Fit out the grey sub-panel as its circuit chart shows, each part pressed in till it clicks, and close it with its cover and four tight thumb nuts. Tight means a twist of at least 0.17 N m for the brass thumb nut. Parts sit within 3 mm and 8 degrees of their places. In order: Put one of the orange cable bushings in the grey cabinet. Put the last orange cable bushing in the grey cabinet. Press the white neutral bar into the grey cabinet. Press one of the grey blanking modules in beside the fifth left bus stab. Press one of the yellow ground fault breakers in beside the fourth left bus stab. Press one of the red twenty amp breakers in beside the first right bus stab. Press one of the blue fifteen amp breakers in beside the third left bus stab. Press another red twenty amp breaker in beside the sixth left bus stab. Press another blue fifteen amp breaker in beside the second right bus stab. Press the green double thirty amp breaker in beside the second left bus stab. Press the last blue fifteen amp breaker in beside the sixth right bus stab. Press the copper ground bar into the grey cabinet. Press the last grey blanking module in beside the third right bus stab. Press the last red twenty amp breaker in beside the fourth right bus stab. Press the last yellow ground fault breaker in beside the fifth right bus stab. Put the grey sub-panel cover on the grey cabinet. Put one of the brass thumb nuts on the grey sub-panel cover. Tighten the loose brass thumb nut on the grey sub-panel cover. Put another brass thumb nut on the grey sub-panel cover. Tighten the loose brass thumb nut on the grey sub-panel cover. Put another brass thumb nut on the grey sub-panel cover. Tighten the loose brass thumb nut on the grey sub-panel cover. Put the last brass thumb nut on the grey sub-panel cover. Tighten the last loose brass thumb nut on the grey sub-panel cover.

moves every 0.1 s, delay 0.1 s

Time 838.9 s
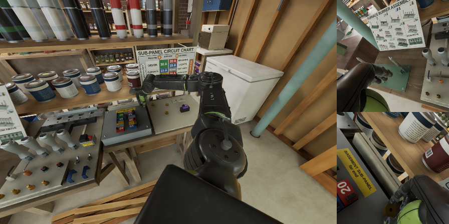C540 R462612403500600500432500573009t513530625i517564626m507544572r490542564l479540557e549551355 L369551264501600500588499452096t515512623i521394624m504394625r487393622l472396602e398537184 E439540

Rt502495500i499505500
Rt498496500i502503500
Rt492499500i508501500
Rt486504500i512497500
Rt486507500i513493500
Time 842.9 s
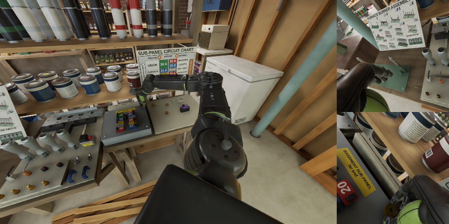C540 R462612403500600500432500573011t514529625i515565626m507544572r490542564l479540557e549551355 L369551264501600500588499452096t515512623i521394624m504394625r487393622l472396602e398537184 E439540

Rt498496500i503503500
Rt491500500i509501500
Rt486505500i513496500
Rt486507500i513493500
Rt493508500i507492500
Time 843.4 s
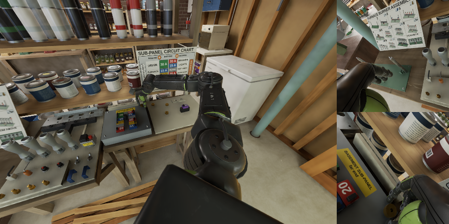C540 R462612403500600500432500573011t501528625i529565626m507544572r490542564l479540557e549551355 L369551265501600500588499452096t515512623i521394624m504394625r487393622l472396602e398537184 E439540

Rt503511499i499490498
Rt510515498i493486496
Rt511514497i492486495
Rt513508499i494490497
Rt513508499
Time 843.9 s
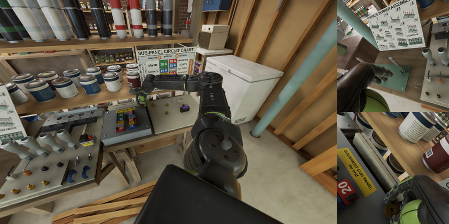C540 R462612403500600500432500573000t501536624i528558625m507544572r490542564l479540557e549551355 L369551265501600500588499452096t515512623i521394624m504394625r487393622l472396602e398537184 E439540

Rt514509498i494491496
Rt513509497
Rt513510497i493489495
Rt513512496i494488495
Rt513513496i495487495
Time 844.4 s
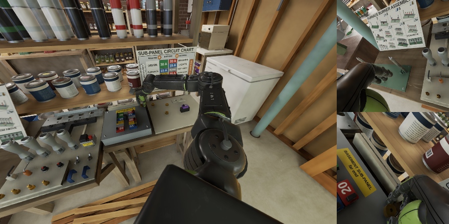C540 R462612403500600500432500573006t507532624i522562626m507544572r490542564l479540557e549551355 L369551265501600500588499452096t515512623i521394624m504394625r487393622l472396602e398537184 E439540

Ri497486495
Ri499486495
Rt503497500i498503500
Rt502494500i499506500
Rt499495500i501505500
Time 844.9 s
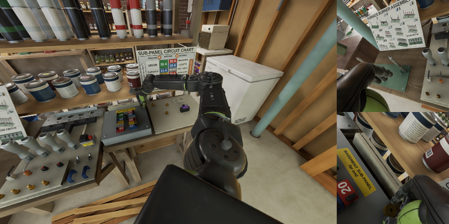C540 R462612403500600500432500573011t515529625i515565626m507544572r490542564l479540557e549551355 L369551265501600500588499452096t515512623i521394624m504394625r487393622l472396602e398537184 E439540

Rt493497500i506503500
Rt487502500i512498500
Rt485506500i514494500
Rt489508500i509492500
Rt499510499i501491499
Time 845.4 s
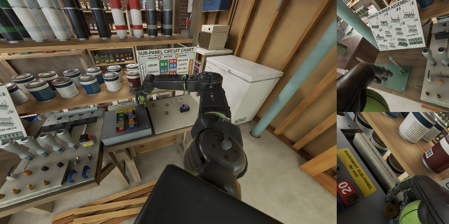C540 R462612403500600500432500573011t501529625i529565626m507544572r490542564l479540557e549551355 L369551265501600500588499452096t515512623i521394624m504394625r487393622l472396602e398537184 E439540

Rt508513499i494487497
Rt512515497i492485495
Rt513508499i494489496
Ri495490496
Rt514508499i495490496
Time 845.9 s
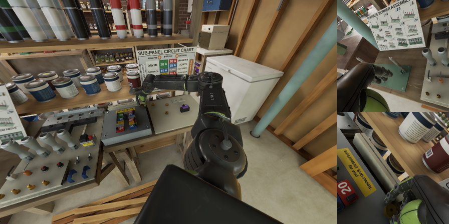C540 R462612403500600500432500573001t502536624i527559625m507544572r490542564l479540557e549551355 L369551265501600500588499452096t515512623i521394624m504394625r487393622l472396602e398537184 E439540

Rt514509498i494489496
Rt514510497i493489495
Rt514511496
Rt513512496i495487495
Rt513513495
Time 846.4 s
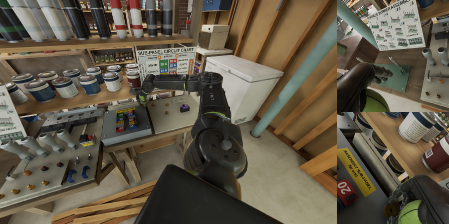C540 R462612403500600500432500573007t508532624i520563626m507544572r490542564l479540557e549551355 L369551264501600500588499452096t515512623i521394624m504394625r487393622l472396602e398537184 E439540

Ri498485495
Rt504497500i497502500
Rt502495500i498505500
Rt501495500i500506500
Rt496497500i504503500
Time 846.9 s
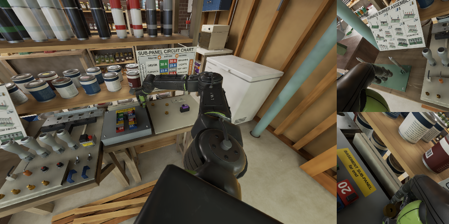C540 R462612403500600500432500573013t515527624i515567625m507544572r490542564l479540557e549551355 L369551264501600500588499452096t515512623i521394624m504394625r487393622l472396602e398537184 E439540

Rt489501500i510500500
Rt485505500i513495500
Rt487507500i512493500
Rt496509500i505492500
Rt505512499i497489498
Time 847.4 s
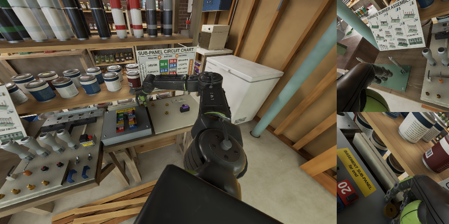C540 R462612403500600500432500573006t499532625i531562626m507544572r490542564l479540557e549551355 L369551265501600500588499452096t515512623i521394624m504394625r487393622l472396602e398537184 E439540

Rt511515498i492485496
Rt513509499i494489496
hold
Rt514508499i495490496
Rt514509498i494490496
Rt515509497i493490495
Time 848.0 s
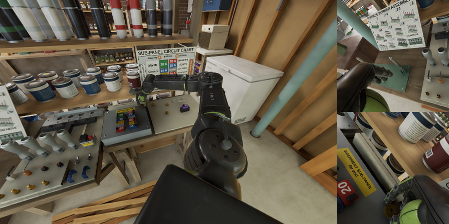C540 R462612403500600500432500573001t502535624i527558625m507544572r490542564l479540557e549551355 L369551265501600500588499452096t515512623i521394624m504394625r487393622l472396602e398537184 E439540

Rt514510496i493489495
Rt513512496i494488495
Rt513514496i496487495
Ri498486495
Rt505499500i497501500
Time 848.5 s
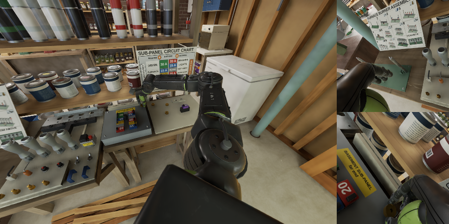C540 R462612403500600500432500573008t511530625i517563626m507544572r490542564l479540557e549551355 L369551265501600500588499452096t515512623i521394624m504394625r487393622l472396602e398537184 E439540

Rt503496500i498504500
Rt502494500i499505500
Rt498496500i502504500
Rt492499500i508501500
Rt487503500i513497500
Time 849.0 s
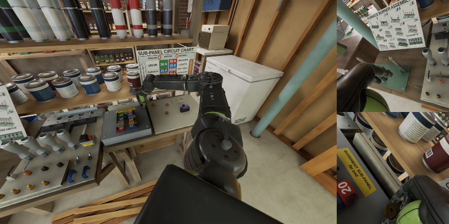C540 R462612403500600500432500573016t515525625i516568625m507544572r490542564l479540557e549551355 L369551265501600500588499452096t515512623i521394624m504394625r487393622l472396602e398537184 E439540

Rt485507500i513493500
Rt491508500i508493500
Rt501511499i500490498
Rt510514498i494487496
Rt511514497i492485495
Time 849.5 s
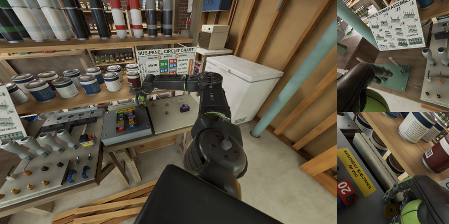C540 R462612403500600500432500573003t500534625i531560625m507544572r490542564l479540557e549551355 L369551265501600500588499452096t515512623i521394624m504394625r487393622l472396602e398537184 E439540

Rt513508499i494490497
Ri494490497
Rt514508499i494490496
Rt514509497i494490495
Ri493489495
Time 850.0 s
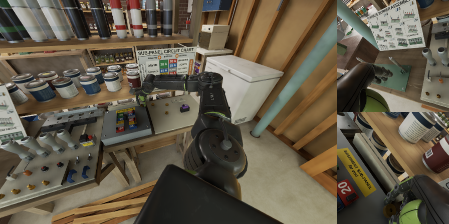C540 R462612403500600500432500573002t504534625i526560626m507544572r490542564l479540557e549551355 L369551265501600500588499452096t515512623i521394624m504394625r487393622l472396602e398537184 E439540

Rt513512496
Rt512513496i495487495
Rt511514495i497486495
Rt510515495
Rt504497500i498502500
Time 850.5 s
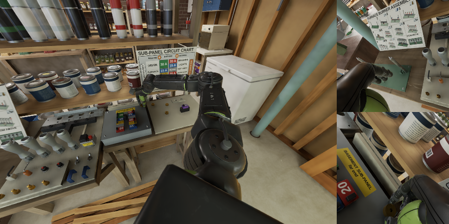C540 R462612403500600500432500573008t513530624i517563625m507544572r490542564l479540557e549551355 L369551265501600500588499452096t515512623i521394624m504394625r487393622l472396602e398537184 E439540

Rt502494500i499506500
Rt500494500i500505500
Rt494497500i505503500
Rt488502500i511499500
Rt485506500i514495500
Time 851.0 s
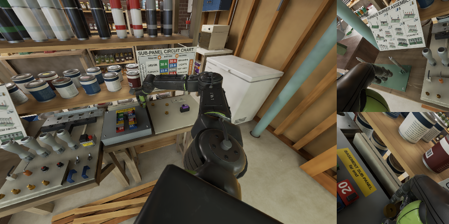C540 R462612403500600500432500573016t514525624i517568625m507544572r490542564l479540557e549551355 L369551265501600500588499452096t515512623i521394624m504394625r487393622l472396602e398537184 E439540

Rt488508500i510493500
Rt497509499i503491499
Rt507513499i496488498
Rt512515498i493485496
Rt513509500i494489497
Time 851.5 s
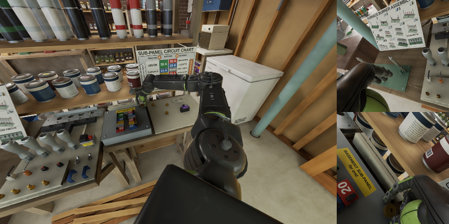C540 R462612403500600500432500573000t501536624i529558625m507544572r490542564l479540557e549551355 L369551265501600500588499452096t515512623i521394624m504394625r487393622l472396602e398537184 E439540

Rt513508499i494490496
Ri494490496
Rt514509497i494490495
Rt513510497i493489495
Rt514511496i493489495
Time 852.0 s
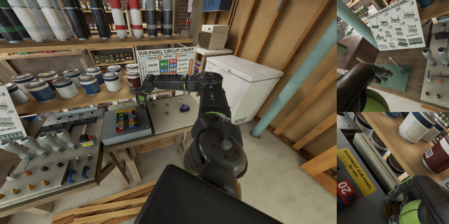C540 R462612403500600500432500573002t504534624i526560626m507544572r490542564l479540557e549551355 L369551265501600500588499452096t515512623i521394624m504394625r487393622l472396602e398537184 E439540

Rt514512496i494488495
Rt514513496i496487495
hold
Rt505498500i497502500
Rt504495500i498505500
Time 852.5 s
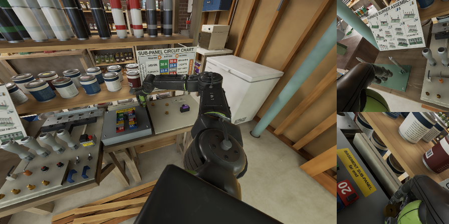C540 R462612403500600500431500573008t511530624i517563625m507544572r490542564l479540557e549551355 L369551265501600500588499452096t515512623i521394624m504394625r487393622l472396602e398537184 E439540

Rt504494500i499506500
Rt498496500i503504500
Rt491500500i509501500
Rt486504500i514496500
Rt486507500i513493500
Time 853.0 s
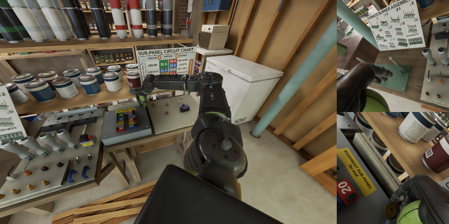C540 R462612403500600500432500573016t512525624i519569625m507544572r490542564l479540557e549551355 L369551265501600500588499452096t515512623i521394624m504394625r487393622l472396602e398537184 E439540

Rt493508500i506492500
Rt503511499i498489498
Rt510515498i493486496
Rt511514498i493486496
Rt512508499i494490496
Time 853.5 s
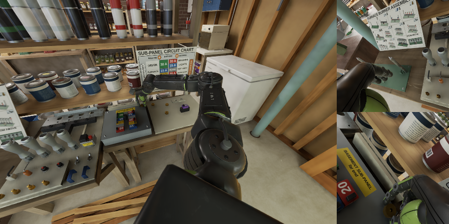C540 R462612403500600500432500573000t502536624i529558625m507544572r490542564l479540557e549551355 L369551265501600500588499452096t515512623i521394624m504394625r487393622l472396602e398537184 E439540

Rt513508499i494490496
Rt514509498i494490496
Rt515510498i494490496
Rt515510497i494490495
R501499499t515511496i494489495
